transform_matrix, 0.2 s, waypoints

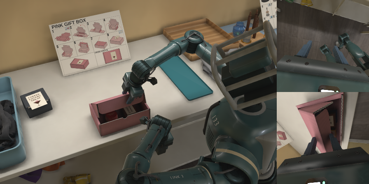R 542 -117 926, 42 -11 -90, -66 64 -39, 43. L 326 103 876, 19 -18 -97, -69 -72 0, 70. Base. Camera 40 828 1823, 33 -70 -63, -92 -39 -4
right matrix: -0.621 -0.663 0.419 0.542 -0.760 0.639 -0.115 -0.117 -0.192 -0.390 -0.901 0.926; gripper: 0.043
left matrix: 0.698 -0.691 0.186 0.326 -0.668 -0.723 -0.180 0.103 0.258 0.002 -0.966 0.876; gripper: 0.070
base: 0.000 0.000 0.000

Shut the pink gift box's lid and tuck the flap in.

right matrix: -0.595 -0.600 0.535 0.530 -0.785 0.578 -0.225 -0.107 -0.174 -0.554 -0.814 0.891; gripper: 0.042
left matrix: 0.698 -0.691 0.190 0.327 -0.667 -0.723 -0.178 0.102 0.260 -0.003 -0.966 0.876
